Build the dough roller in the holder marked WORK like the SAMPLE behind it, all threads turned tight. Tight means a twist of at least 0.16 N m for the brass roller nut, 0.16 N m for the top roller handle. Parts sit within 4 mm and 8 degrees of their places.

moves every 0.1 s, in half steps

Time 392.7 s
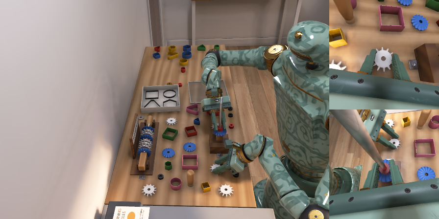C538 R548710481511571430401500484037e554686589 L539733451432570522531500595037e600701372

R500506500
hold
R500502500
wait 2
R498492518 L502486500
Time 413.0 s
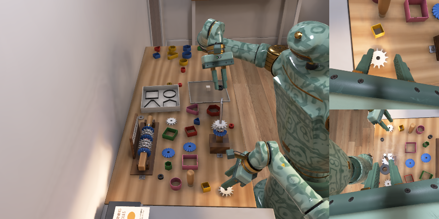C538 R547666489509584446401500483022e546660580 L545724428449584521537500593047e614697361

R503508478
hold
hold
hold
hold
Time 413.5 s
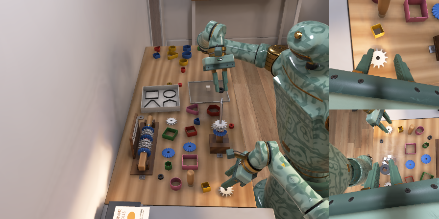C538 R548666487508584446401500484022e545660577 L545724428449584521537500593047e614697361

R500500492 L496514489500494500500
R500500482 L494528480500492500500
R504502474 L497536485500494500500
R506502475 L499536494
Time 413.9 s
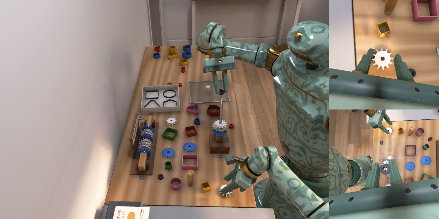C538 R548667484509584446401500484022e544660575 L544729425448584518533500594047e617698361

R505502479 L500526500
R504502482 L500514500
R502504490 L502506500
R503508497 L502504500500500500496
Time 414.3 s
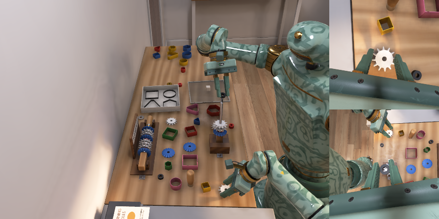C538 R548668480508584446401500484022e543660571 L544733425448584518533500594047e618700361

R502516498
R500522498 L500500500500500500495
R501524496
R501524496 L500502500500500500494
